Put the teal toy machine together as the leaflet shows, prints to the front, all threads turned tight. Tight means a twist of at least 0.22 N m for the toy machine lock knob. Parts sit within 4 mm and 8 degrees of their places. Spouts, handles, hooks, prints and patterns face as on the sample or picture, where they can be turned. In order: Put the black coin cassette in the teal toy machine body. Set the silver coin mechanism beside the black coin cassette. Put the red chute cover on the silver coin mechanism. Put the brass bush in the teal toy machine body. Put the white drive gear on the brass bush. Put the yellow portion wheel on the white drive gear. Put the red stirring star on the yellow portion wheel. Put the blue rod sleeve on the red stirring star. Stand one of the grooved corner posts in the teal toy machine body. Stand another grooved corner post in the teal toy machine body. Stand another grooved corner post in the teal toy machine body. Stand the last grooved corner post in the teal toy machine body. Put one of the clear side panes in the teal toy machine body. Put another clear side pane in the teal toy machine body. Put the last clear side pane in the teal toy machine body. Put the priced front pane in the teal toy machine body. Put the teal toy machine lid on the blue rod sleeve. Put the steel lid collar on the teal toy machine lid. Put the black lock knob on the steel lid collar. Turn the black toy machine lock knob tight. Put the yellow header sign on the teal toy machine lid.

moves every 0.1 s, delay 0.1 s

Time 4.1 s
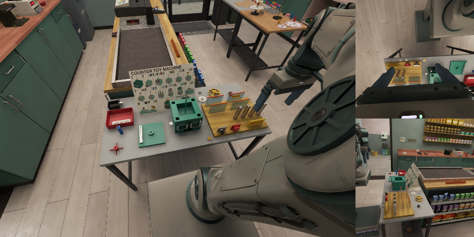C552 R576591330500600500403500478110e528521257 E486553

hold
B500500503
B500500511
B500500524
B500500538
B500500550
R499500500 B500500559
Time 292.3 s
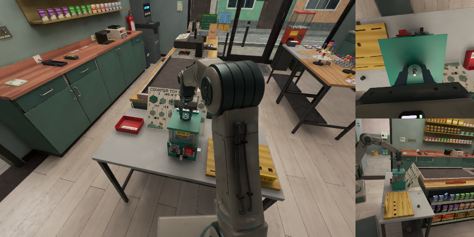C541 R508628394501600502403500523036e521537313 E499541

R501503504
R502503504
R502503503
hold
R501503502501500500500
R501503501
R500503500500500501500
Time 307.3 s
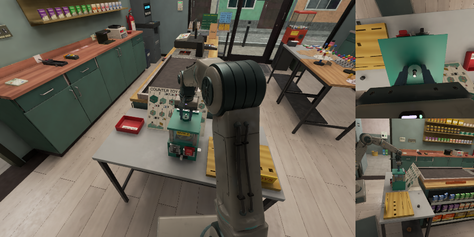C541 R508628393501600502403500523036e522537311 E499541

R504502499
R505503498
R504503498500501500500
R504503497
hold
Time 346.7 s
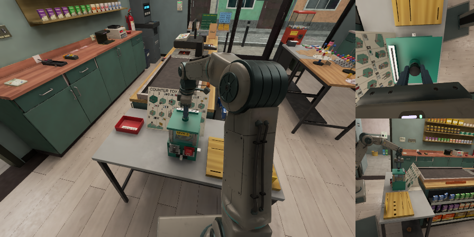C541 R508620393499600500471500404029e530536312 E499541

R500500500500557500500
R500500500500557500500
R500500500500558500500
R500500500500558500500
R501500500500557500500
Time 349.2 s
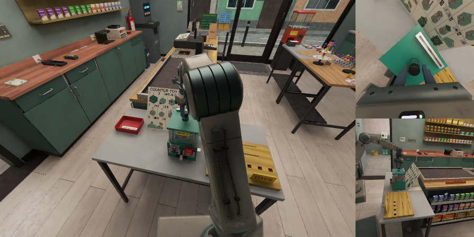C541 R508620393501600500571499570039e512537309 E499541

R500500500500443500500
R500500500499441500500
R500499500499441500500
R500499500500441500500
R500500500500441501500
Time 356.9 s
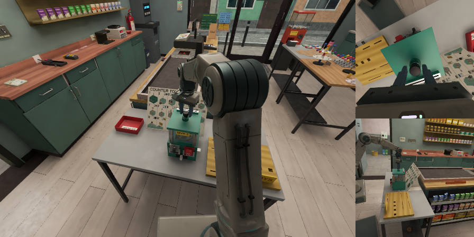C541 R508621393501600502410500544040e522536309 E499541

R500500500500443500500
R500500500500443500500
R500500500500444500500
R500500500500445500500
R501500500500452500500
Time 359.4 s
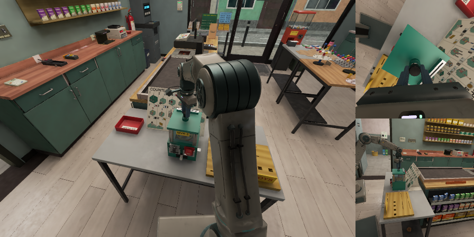C541 R508621393501600501465499594029e518536309 E499541

R501500500500559499500
R501500500500559500500
R501500500500558500500
R501500500500550500500
R501500500500539500500
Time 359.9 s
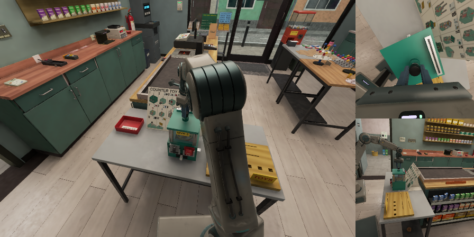C541 R508621393501600500562499579029e512537309 E499541

R501500500500523500500
hold
hold
hold
R501500499500492500511
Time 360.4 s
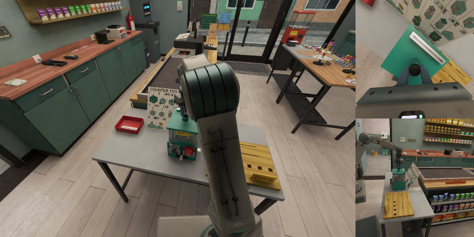C541 R508621393501600500586499551029e510537309 E499541

R501500499500483500500
R501500499500467500500
R499500500500454500500
R499500500500447500500
R500500500500446500500
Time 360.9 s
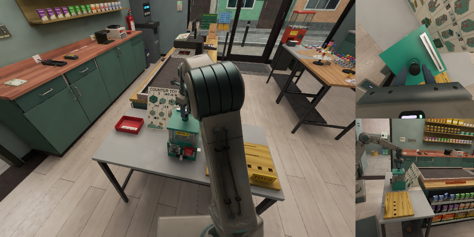C541 R508621393501600500558499581040e513537309 E499541

R501499500500446500500
R501499500500446500500
R500500500500446500500
R500500500500446500500
R500500500500445500500
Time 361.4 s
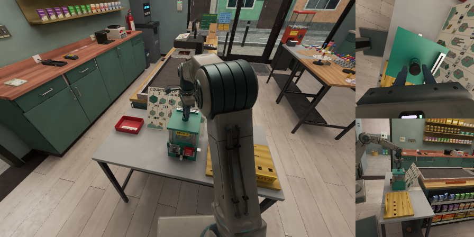C541 R508621393501600501469499595040e518536309 E499541

R500500500500445500500
R500500500500446500500
R500500500500446500500
R500500500500446500500
R501500500500446500500
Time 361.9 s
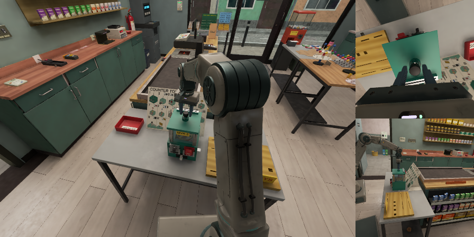C541 R508621393500600502405500530040e523536310 E499541

R500500500500446500500
R500500500500446500500
R500500500500446500500
R500500500500447500500
R500500500500454500500
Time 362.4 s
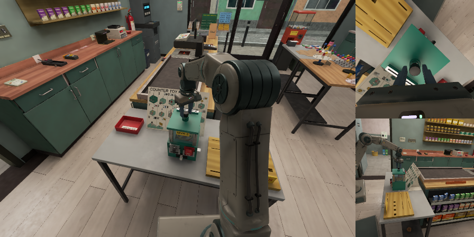C541 R508621393499600501420500440040e527536311 E499541

R500500500500463500500
R500500500500479500500
R500500500500492500500
hold
hold
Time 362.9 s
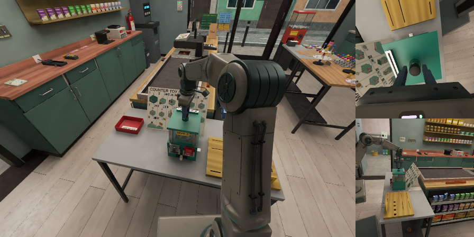C541 R508621393499600501461500408040e530536312 E499541

R501500500500508500460
R500500500500518500500
R500500500500533500500
R500500500500545500500
R500500500500553500500
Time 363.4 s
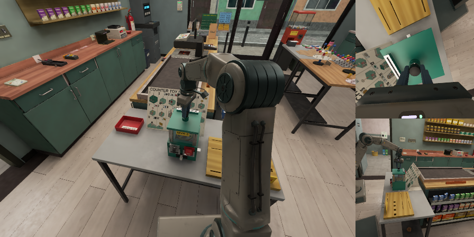C541 R508621393499600501441500419029e529536311 E499541

R500500500500554500500
R500500500500554500500
R500500500500554500500
R501500500500555500500
R501500500500555500500
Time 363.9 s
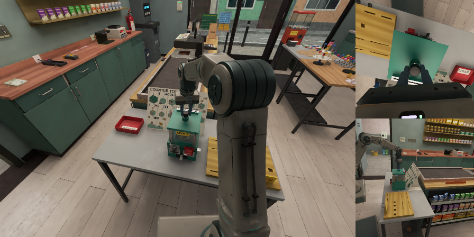C541 R508621393500600502400500499029e524535310 E499541

R501500500500554500500
R501500500500554500500
R501500500500554500500
R501500500500555500500
R501500500500555500500
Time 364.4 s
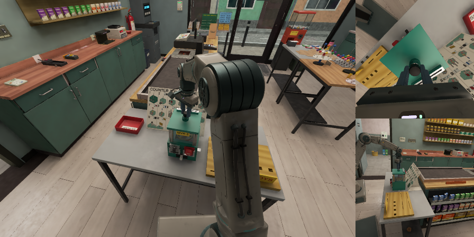C541 R508621393501600502441499581029e519536309 E499541

R501500500500554500500
R501500500500554500500
R501500500500554500500
R501500500500554500500
R501500500500553500500
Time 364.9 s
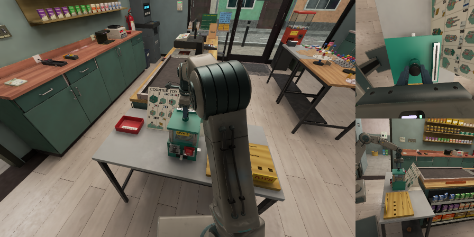C541 R508621393501600501531499595029e514537309 E499541

R501500500500546500500
R501500500500537500500
R501500500500521500500
R501500500500508500500
hold
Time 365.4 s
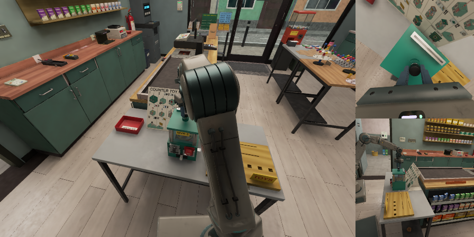C541 R508621393501600500585499552029e510537309 E499541

hold
R501500500500492500510
R501500500500481500500
R500500499500465500500
R499499499500451500500
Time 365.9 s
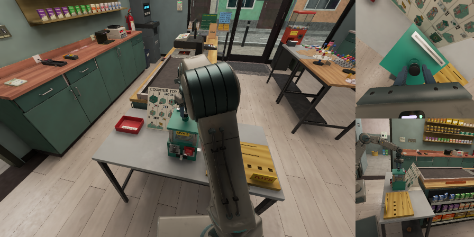C541 R508621393501600500580499561039e511537309 E499541

R499499500500443500500
R501500500499442500500
R501500500499442500500
R500500500500442500500
R500500500500442500500
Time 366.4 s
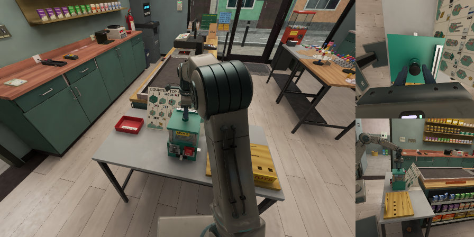C541 R508621393502600500499500600039e516536309 E499541

R500500500500442500500
R500500500500442500500
R500500500500442500500
R500500499499442500500
R500500500499442500500
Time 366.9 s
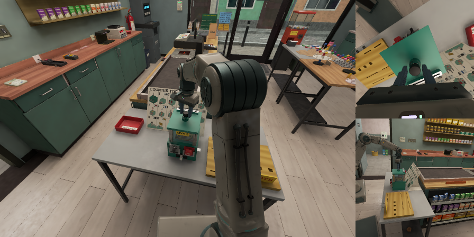C541 R508621393501600502414500552039e521536309 E499541

R501500500500442500500
R501500500500442500500
R500500500500442500500
R499500500500442500500
R500500500500442500500
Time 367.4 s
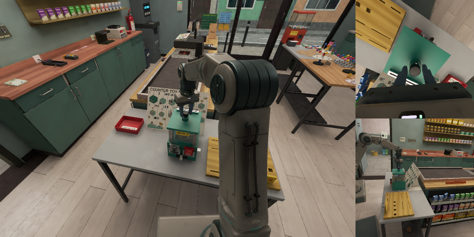C541 R508621393500600501411501455039e526536311 E499541

R500500500500444500500
R500500501500451500500
R500500500500461500500
R500500500500477500500
hold
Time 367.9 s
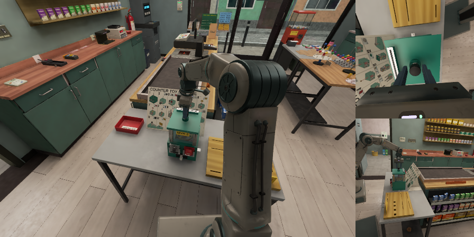C541 R508621393500600501479501402039e531536312 E499541

R500500500
hold
hold
R500499500500508500461
R500500500500517500500
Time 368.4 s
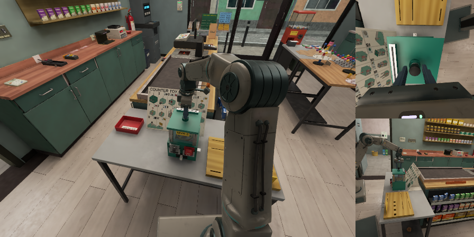C541 R508621393499600501486501401039e531536312 E499541

R500500500500533500500
R501500500500545500500
R501500500500553500500
R501500500500554500500
R501500500500554500500
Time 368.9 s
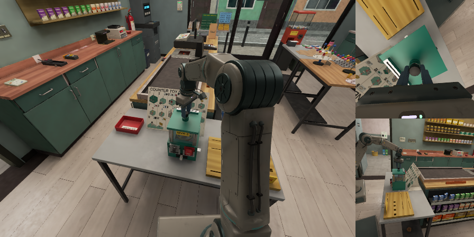C541 R508621393500600501426501432029e528536311 E499541

R501500500500554500500
R500500500500554500500
R500500500500555500500
R500500500500555500500
R501500500500554500500
